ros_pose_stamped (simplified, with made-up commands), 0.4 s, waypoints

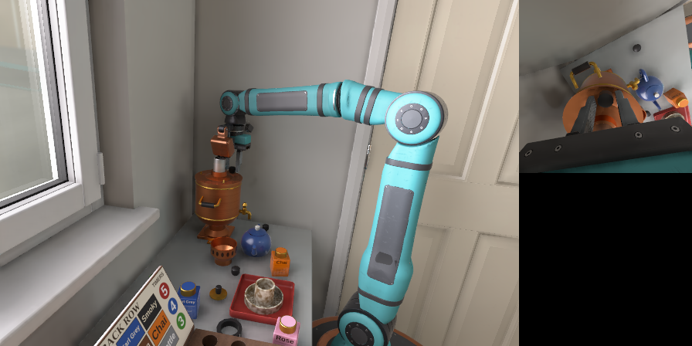R 605 1 241, 0 0 -100, -97 -24 0, 34. Camera -66 806 558, 54 -79 -30, -81 -58 8
pose: {position: {x: 0.6053, y: 0.0013, z: 0.2413}, orientation: {x: 0.789, y: -0.615, z: 0.002, w: 0.001}}
gripper: {position: 0.0338}

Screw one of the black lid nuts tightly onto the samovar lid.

pose: {position: {x: 0.6050, y: 0.0008, z: 0.2405}, orientation: {x: 0.808, y: -0.590, z: 0.001, w: 0.001}}
gripper: {position: 0.0000}
